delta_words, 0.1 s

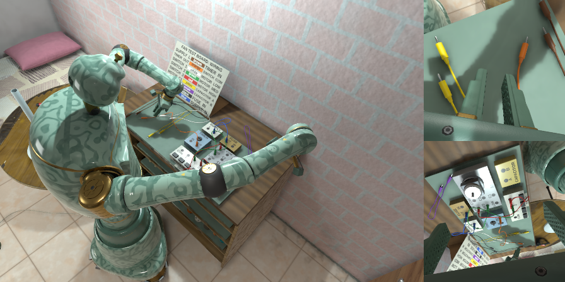R 247 770 558, -27 92 28, -73 0 -68, 110. L -231 1039 1036, -52 85 -10, -19 0 98, 20. Base. Camera 1948, 6 77 63, 100 -7 0

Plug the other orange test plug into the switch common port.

R right 0 L left 33 down 25 away 31 tipnear 2 cw 4 tipleft 12 B500500500
